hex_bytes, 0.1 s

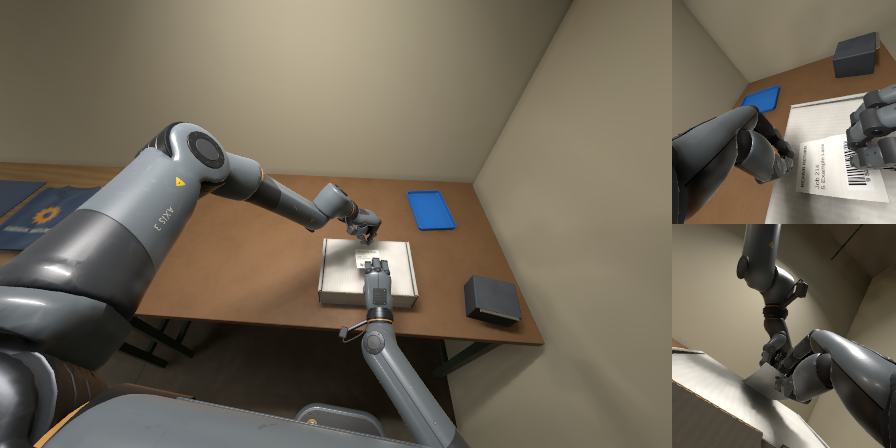R 99 614 369, 5 51 86, 3 -86 51, 0, tips 17 41 123, 24 53 124, 6 54 124, -13 53 120. L 101 621 472, 6 99 -12, -87 -1 -50, 0, tips 14 -38 122, 24 -47 124, 6 -44 69, -13 -41 62. Base. Head 9 49. Camera 746, 0 75 66, 100 0 0

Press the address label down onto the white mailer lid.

7F77F87FC80D7FF803FFF8008008008008008008008008008008008008168098117FF7FF80EFFF800800800800800800800800800800800800800800800800800
